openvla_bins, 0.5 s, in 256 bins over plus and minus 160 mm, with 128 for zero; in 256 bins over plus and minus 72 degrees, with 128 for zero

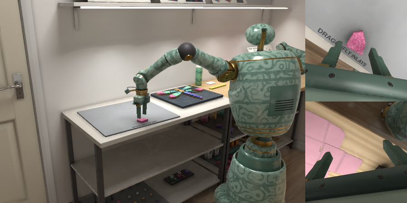R 939 -191 2067, -1 95 33, -22 32 -92, 110. L -62 73 1577, -1 95 32, 43 -29 86, 58. Base. Camera 638, 0 -95 -32

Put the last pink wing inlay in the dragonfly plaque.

128 128 128 128 128 128 255 127 136 130 128 129 128 135 128 128 128
